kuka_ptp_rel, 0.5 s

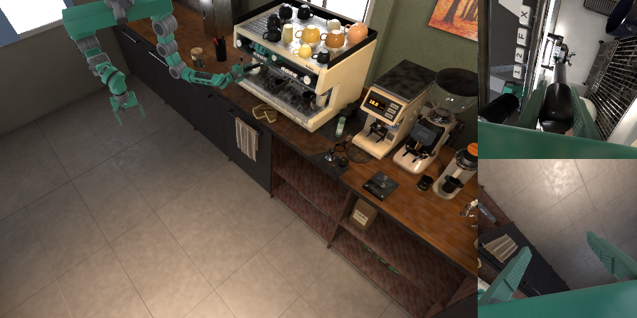R joints -10 68 37 8 119 149 129, 648 -121 367, 0 0 -100, 0 -100 0, 104. L joints 35 -12 18 93 69 79 -31, 280 700 201, -20 98 4, 0 4 -100, 37. Torso joints 483. Base. Camera 1918 0 1360, -61 20 -77, 39 92 -7

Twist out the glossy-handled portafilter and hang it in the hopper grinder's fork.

L: PTP_REL {A1 13.39, A2 -14.03, A3 0.44, A4 12.53, A5 18.10, A6 -36.78, A7 8.51}
L: GRIP(26.9)
